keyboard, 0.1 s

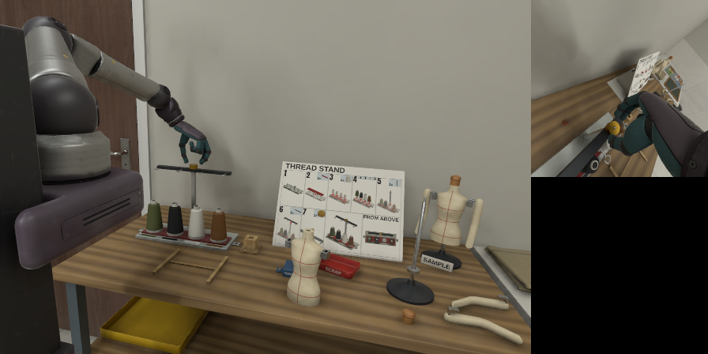R -236 239 1156, -2 100 -1, 99 2 17, 36, tips 15 21 124, 24 72 125, 6 73 125, -10 40 63, -22 40 56. Base. Camera 507, 1 24 97, 100 -5 0

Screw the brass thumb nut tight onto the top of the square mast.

> f1 q10 x1
